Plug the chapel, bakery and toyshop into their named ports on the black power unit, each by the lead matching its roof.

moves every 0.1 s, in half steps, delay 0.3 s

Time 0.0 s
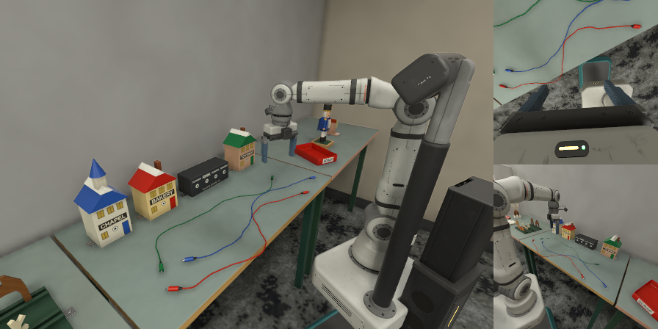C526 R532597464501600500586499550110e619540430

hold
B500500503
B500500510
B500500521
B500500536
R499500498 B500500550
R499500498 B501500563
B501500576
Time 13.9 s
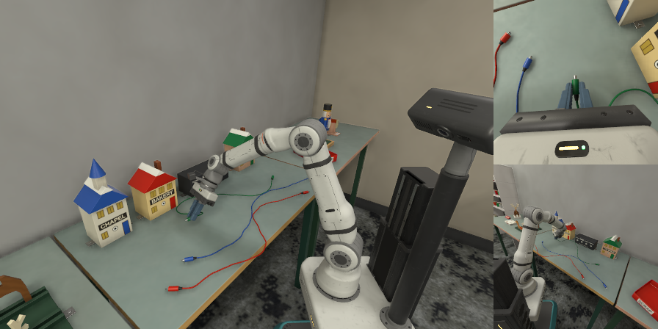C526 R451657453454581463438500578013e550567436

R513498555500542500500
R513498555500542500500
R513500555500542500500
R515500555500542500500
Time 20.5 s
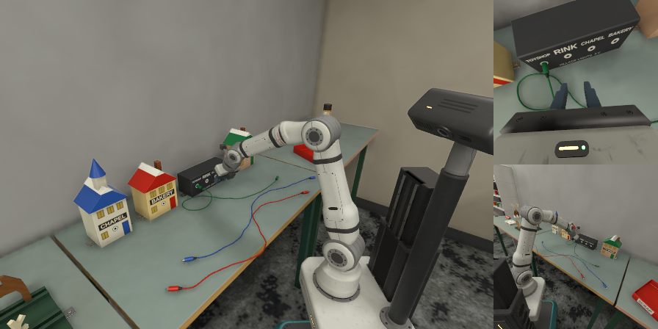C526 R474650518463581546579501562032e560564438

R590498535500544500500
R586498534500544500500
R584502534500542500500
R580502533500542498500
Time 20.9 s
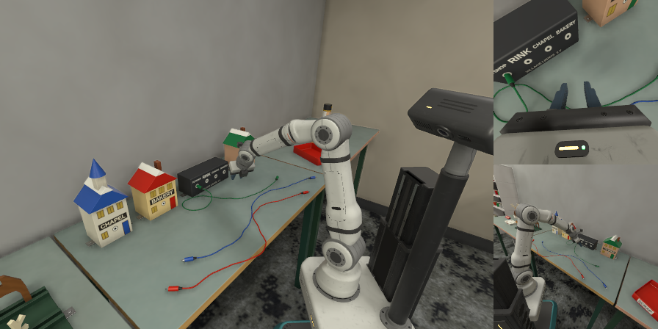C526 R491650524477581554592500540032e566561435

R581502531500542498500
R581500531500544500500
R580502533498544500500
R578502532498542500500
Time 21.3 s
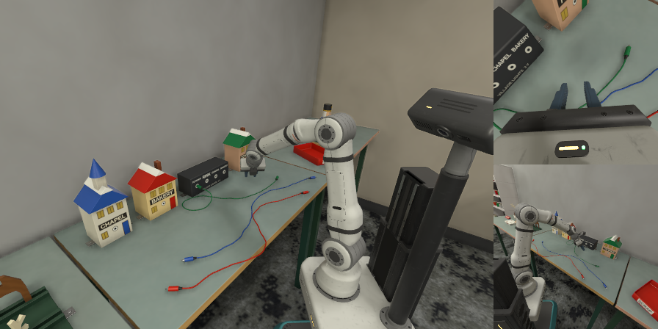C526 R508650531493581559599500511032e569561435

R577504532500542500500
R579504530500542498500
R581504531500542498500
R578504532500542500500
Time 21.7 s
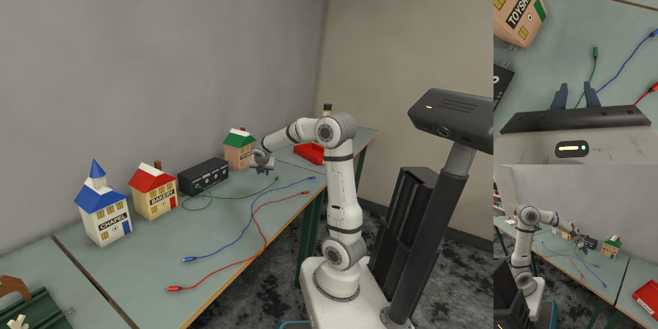C526 R526650538512581557598500478032e570561437

R580506533500544500500
R580506533500544500500
R582506533500542498500
R586506534500542498500
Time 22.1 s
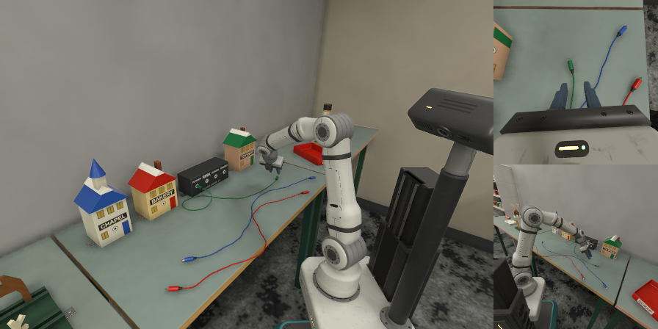C526 R540651543527581552589500454032e570562442

R588508535500542500500
R592510538500542500500
R597512539500542500500
R602514545500542498500
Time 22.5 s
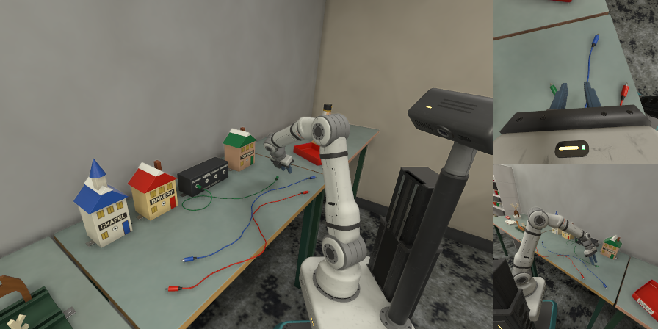C526 R559652551543581541569500427032e570565449

R604516545500540500500
R591518540500532500500
R572518533500522500500
R546516522500512498500
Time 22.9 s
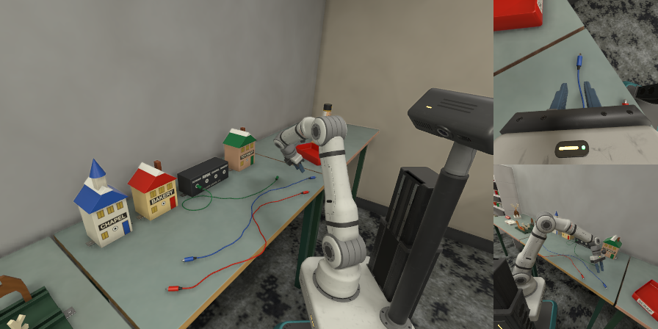C526 R579655559553581526545500411032e572569460

R528514513500506498500
R511510505
R503506503
hold
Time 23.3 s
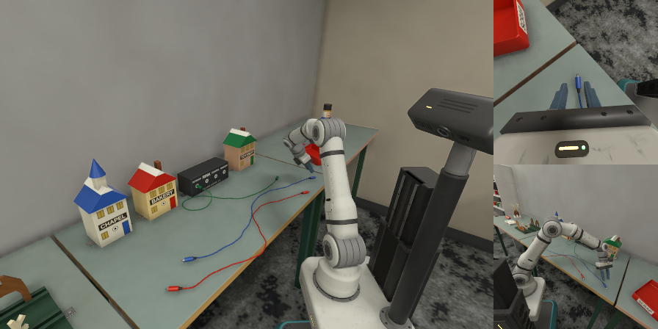C526 R592658565556581518532500405032e575573469

hold
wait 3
R509510498
R516520496500502500500
R516534494
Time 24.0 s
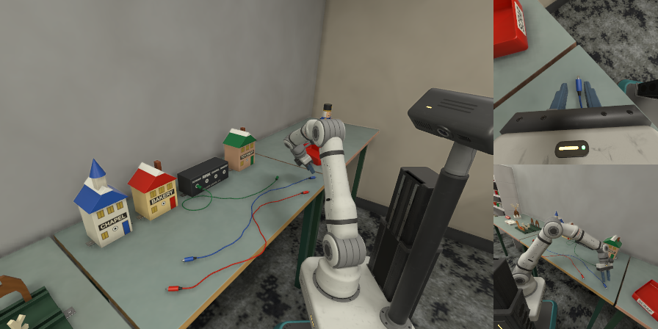C526 R593660565556581518531500405032e576574471

R507540496500502500500
R502536499
R500526500
R500514500
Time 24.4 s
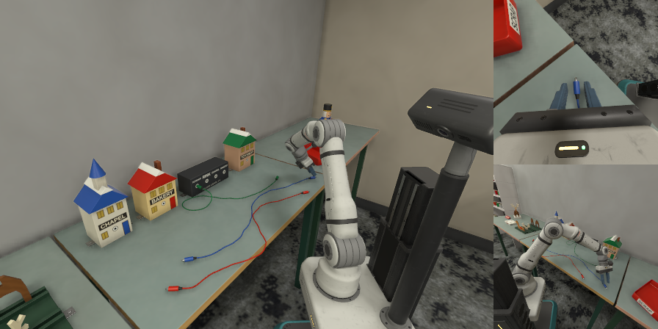C526 R595664564556581518530500405032e576575471

R500508500
hold
hold
R500500500
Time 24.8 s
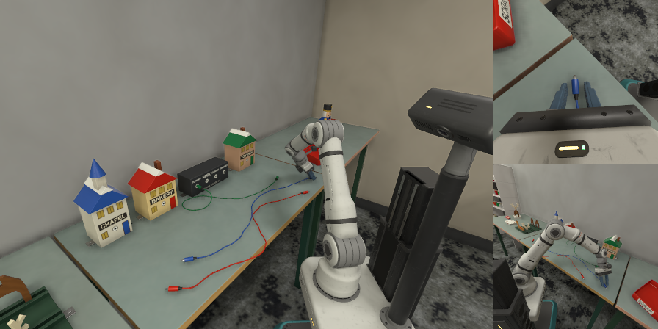C526 R595669564556581518530500405032e576576474

hold
hold
R500500500500500500468
hold
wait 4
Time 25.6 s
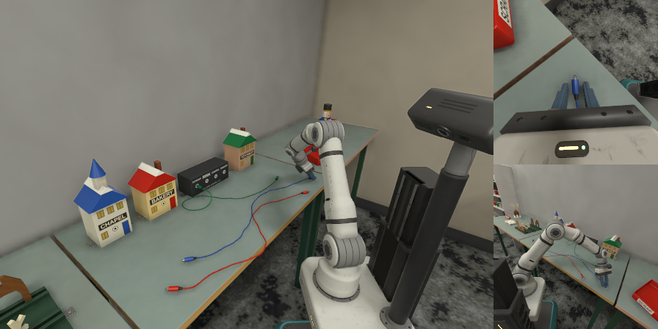C526 R595669564556581518530500405027e576576474

R494492499
R485478494500498500500
R466466487500490500500
R443464479500478500500
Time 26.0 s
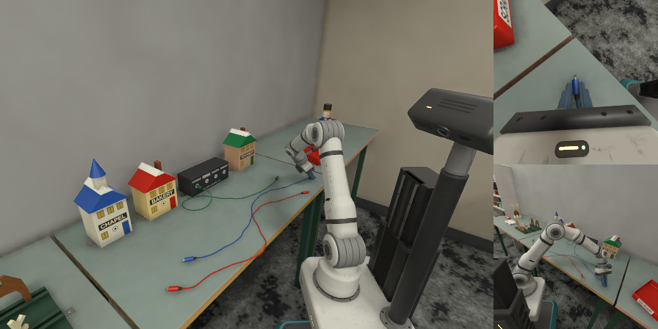C526 R595669564556581518530500405013e576576474

R426468473500468500500
R417474471500464500500
R417480471500462502500
R420486473500460502500
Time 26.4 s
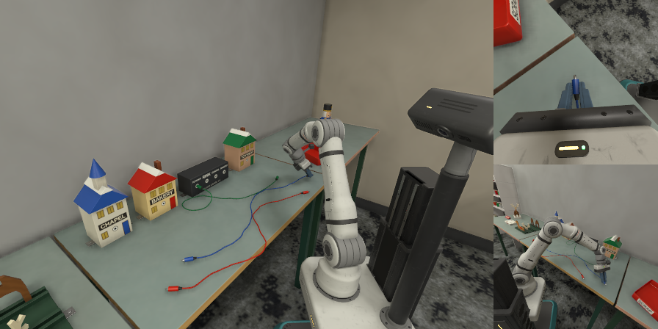C526 R589664562555581522537500407013e574573469

R425488477500458500500
R427490477500458500500
R429492478500460500500
R431494478500460502500
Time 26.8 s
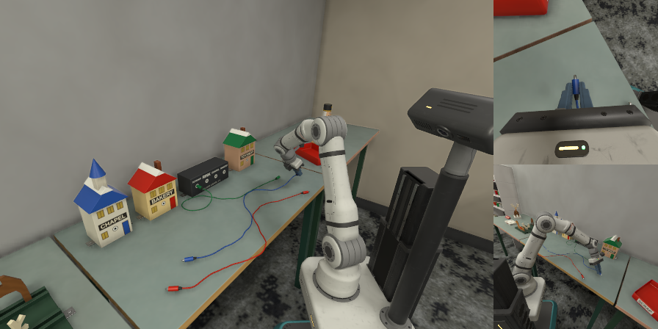C526 R575660557548581533557500418013e572568458

R433494481500460502500
R435496481500458500500
R435496481500458500500
R435496481500460500500
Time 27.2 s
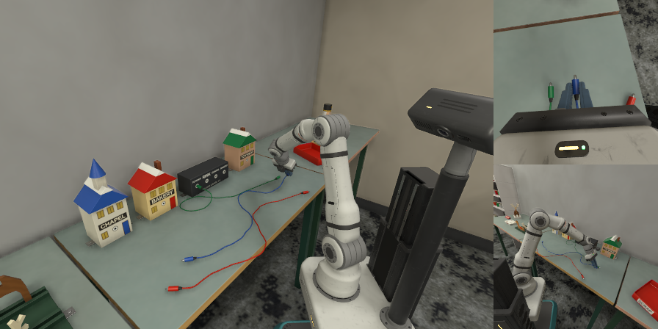C526 R559658552536581547580500440013e571565451

R435496481500460502500
R437496482500460500500
R437496482500458500500
R435498479500458500500
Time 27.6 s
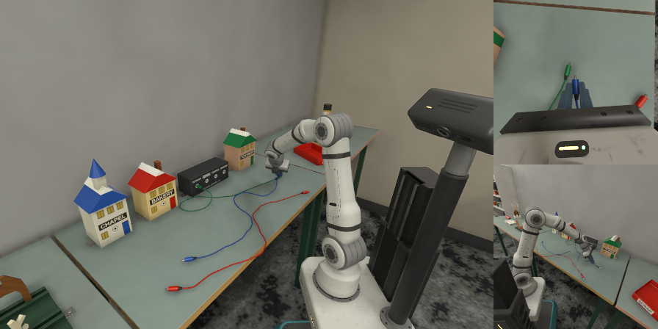C526 R545657549521581555593500465013e571563445

R435498479500458502500
R435500481500460502500
R435500481500460500500
R433500481500460500500
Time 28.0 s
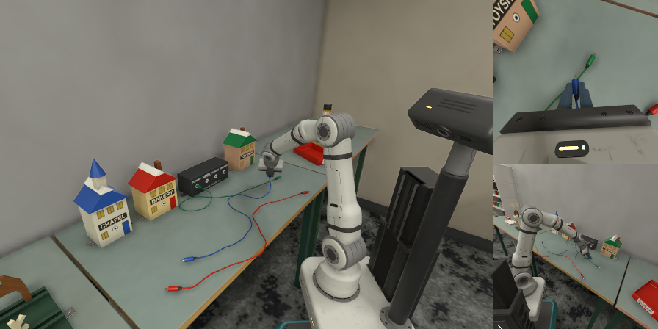C526 R533657545505581559600499492013e571562442

R431500480500460500500
R431500480500460502500
R426502481501458502500
R424502481502458500500
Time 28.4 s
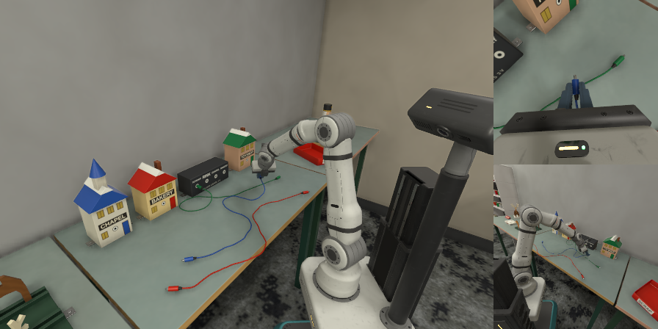C526 R519657541488581557598500520013e570562440

R422502480500458500500
R418504481500458500500
R411506484500458500500
R404510490500458500500
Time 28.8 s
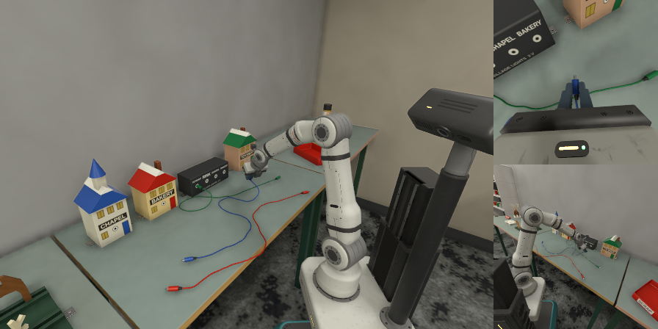C526 R505657537472581552588500547013e568563442

R406508497500462500500
R418508508500470500500
R439506513500480500500
R461504515
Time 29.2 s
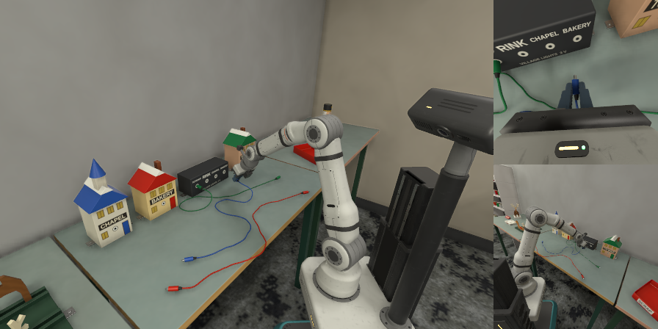C526 R487659534459581542572500570013e562565446

R481500512
R492498506
R497500503
hold
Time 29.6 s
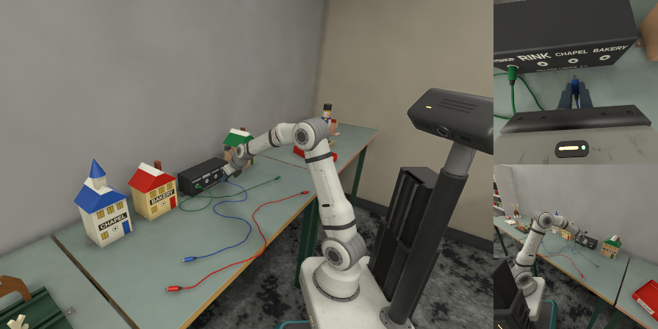C526 R474660536453581535560500580013e555570453

R500500500
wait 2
R493496504
R487494509502498500500
R484496513
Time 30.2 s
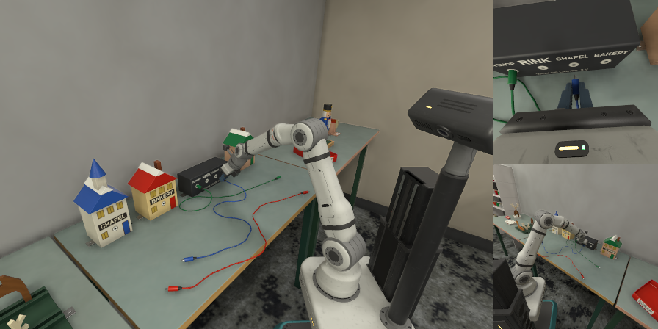C526 R473660537453581535560500580013e554570453

R485498511
R487498509
R488498507
R490500508
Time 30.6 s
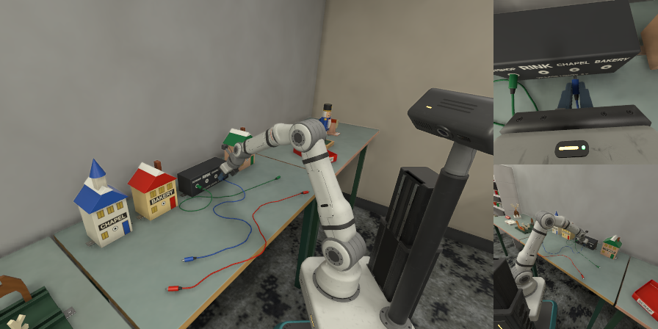C526 R471659539453581535560500580013e553571454

R490500508
R490500508
R489498510
R487500509
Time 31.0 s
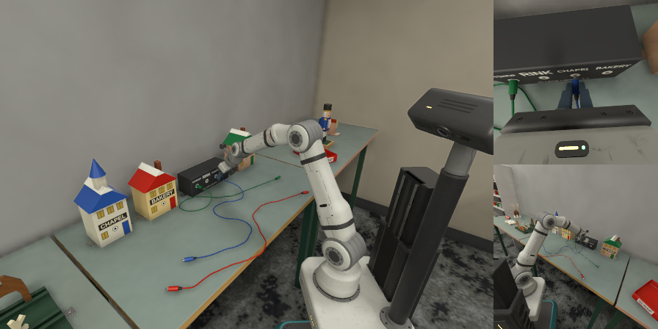C526 R468659540453581535560500580013e552572456

R482500512501500502500
R480500514
R480500515
R480500515
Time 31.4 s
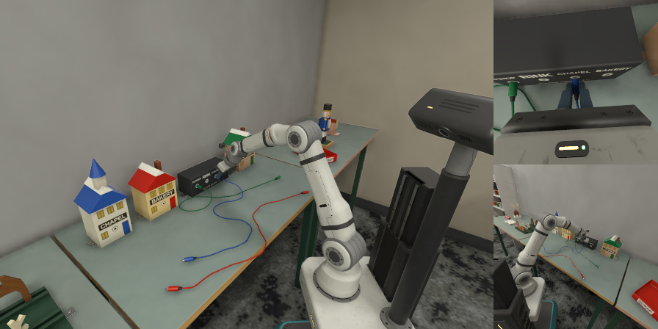C526 R468659541454582535560500580013e551573457

hold
hold
hold
hold
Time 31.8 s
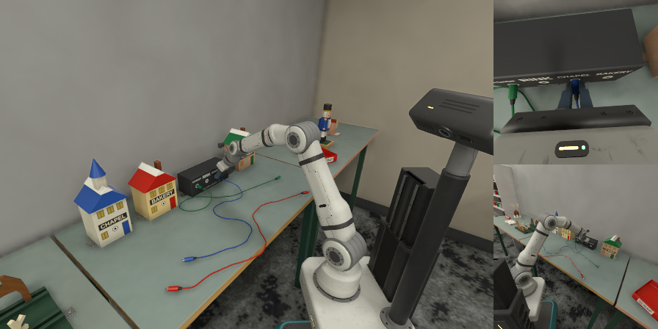C526 R467659542454582534560500580013e550574458

R490500506
R498500501
R500500500
R502500499
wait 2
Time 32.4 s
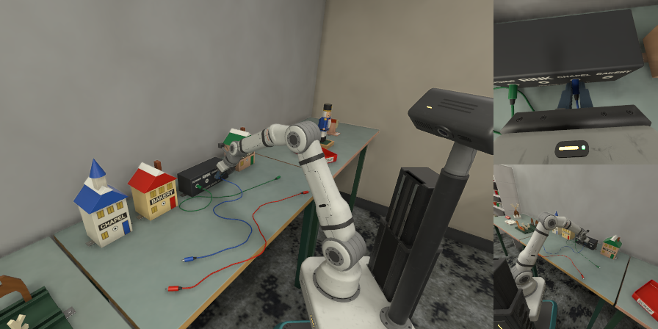C526 R467659542453581535560500580013e550574457

R503500497500500500519
hold
hold
hold
hold
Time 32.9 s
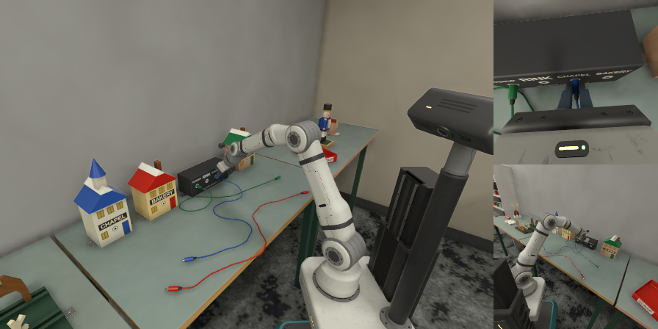C526 R467659542452580535560500580013e551573457

hold
R502498500
R508490494
R516478486
R524468463500496500500
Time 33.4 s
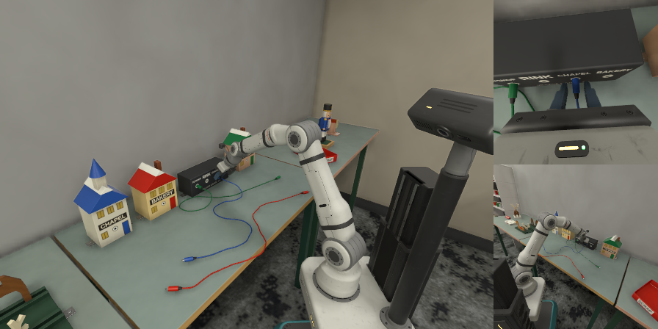C526 R467659541452581535560500580032e551573457

R527464441500492500500
R522466413500486500500
R515472392500482500500
R506482380500478498500
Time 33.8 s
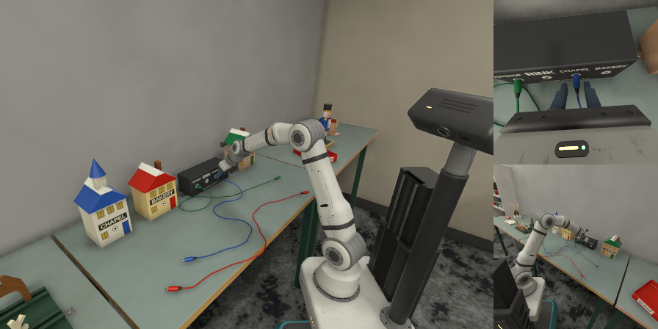C526 R469657540452580535560500580032e554571453

R500488376500476498500
R495494375498472500500
R491498374498470500500
R489500373498470500500
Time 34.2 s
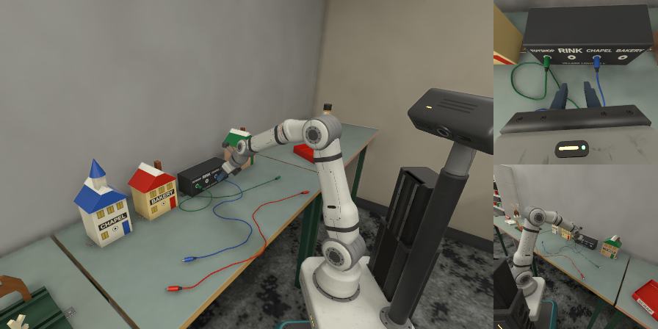C526 R473650522449580531551500586032e562564441

R486502375500468500500
R484502374500468500500
R483504374498468500500
R481506373498468500500
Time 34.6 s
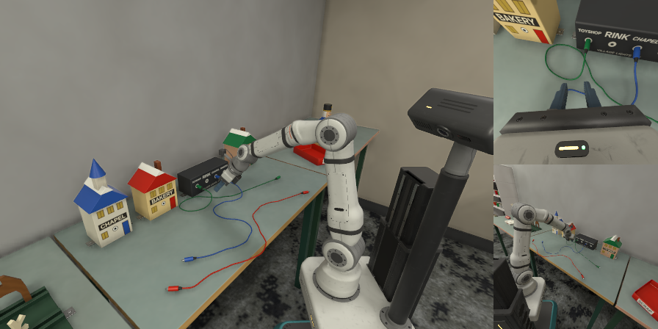C526 R472649497444581521534499594032e569560430

R482508376498468500500
R482508376498468500500
R480510375500470500500
R478512375500472500500
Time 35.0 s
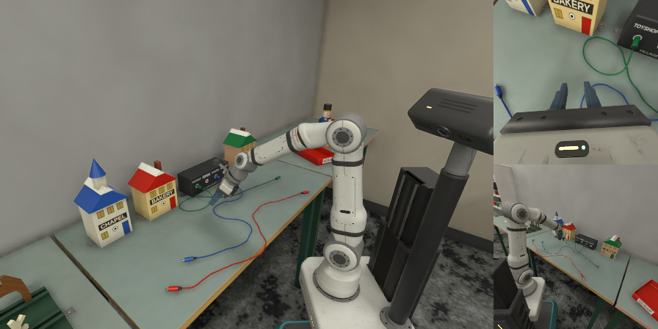C526 R468650468441581507511499599032e574559424

R478514377500474500500
R479516379498476500500
R479518381498478501500
R481520398498482501500
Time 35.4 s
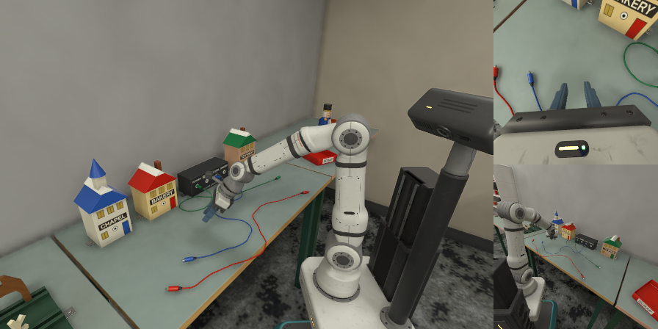C526 R464652444441581495490499600032e575558420

R483520419500486500500
R489518448
R493514469500496500500
R497510487
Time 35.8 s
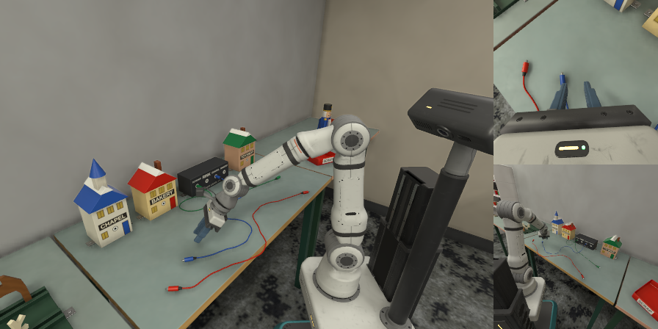C526 R460656421442581486476499597032e572559418

R499506496
hold
R500500500
hold
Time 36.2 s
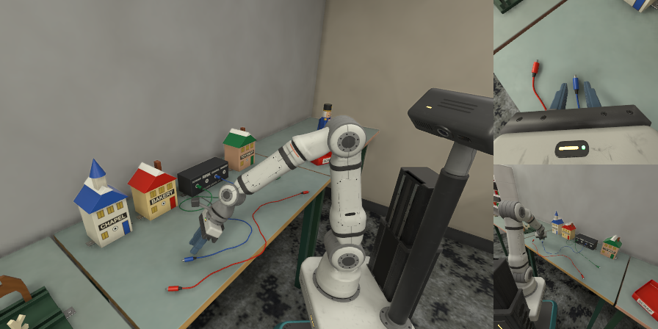C526 R459659413443581484472499596032e569559418

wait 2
R490510498498500500500
R481522495
R481538495
R488544497
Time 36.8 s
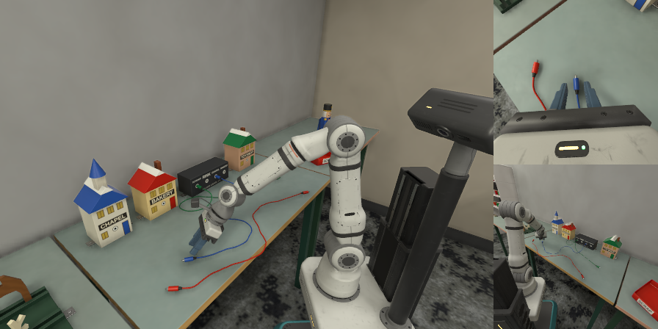C526 R459659413443581484472499596032e569559418

R498540500
R500528500
R500516500
R500508500
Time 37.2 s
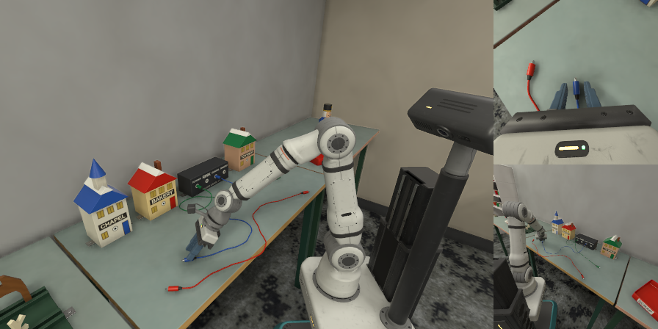C526 R456666412443581483472500596032e562561418

R500504500
hold
hold
hold
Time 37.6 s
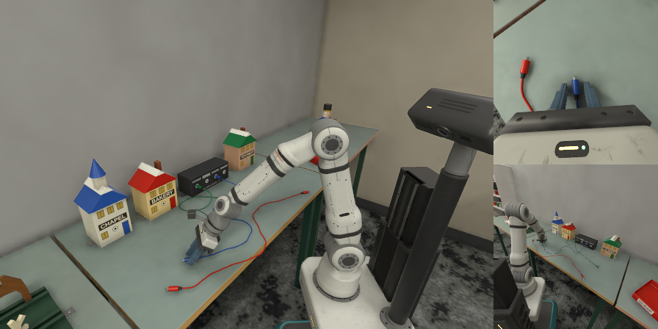C526 R455670412443581483472500596032e559561418

R500500500500500500468
hold
hold
hold
hold
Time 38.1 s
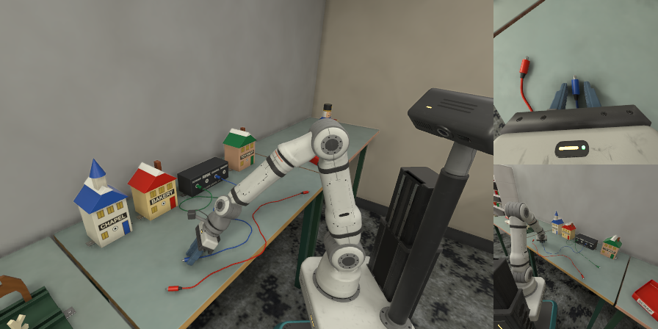C526 R455670412443581483472500596030e559561418

hold
R498490501500502500500
R491474502500504500500
R473458501500512500500
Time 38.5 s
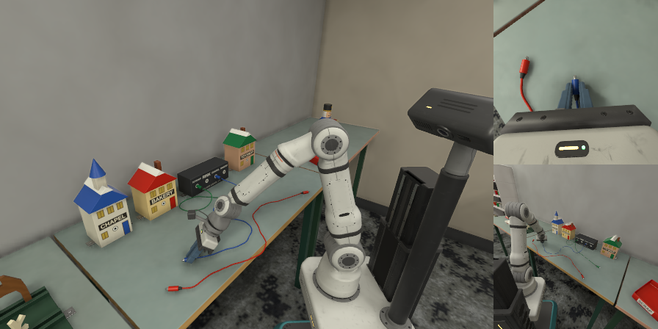C526 R455670412443581483472500596013e559561418

R445452505500520500500
R422456507500528500500
R411466510500536500500
R410476512500540502500
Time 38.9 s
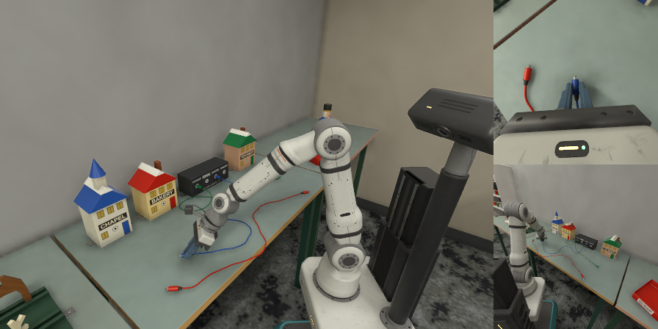C526 R452664413443581486477500597013e560561418

R412484515500542502500
R415490518498542500500
R416494520500542500500
R416498520500542500500
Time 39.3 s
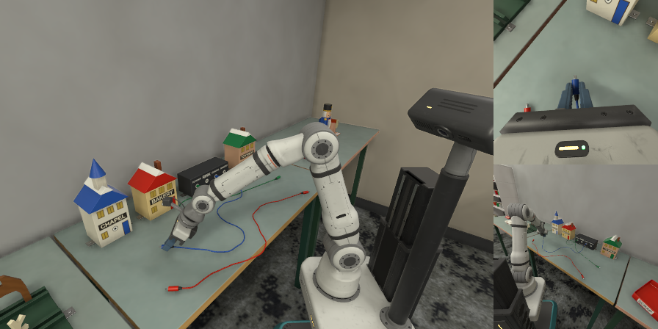C526 R435658415441581501501500600013e552564416

R416502522500542502500
R413506527500542502500
R408510536500542500500
R412512539500538500500
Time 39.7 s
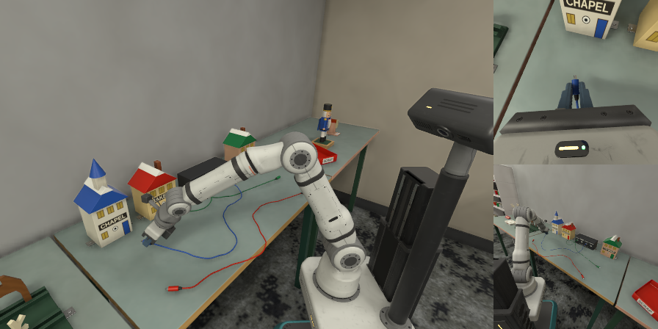C526 R418657419444581517530500595013e538570414

R424512539500528500500
R444508533500518502500
R465504524500510502500
R480502515
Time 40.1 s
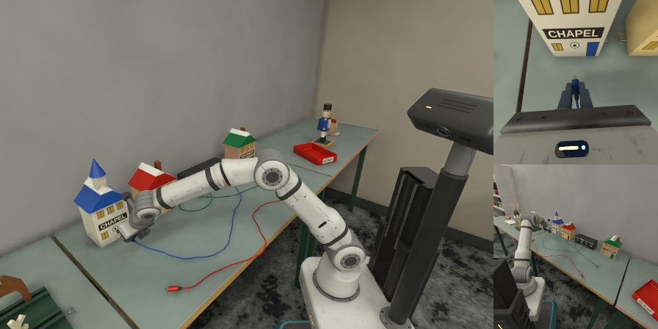C526 R400660426451581532555500584013e520583412

R490498508
hold
R498498501
hold
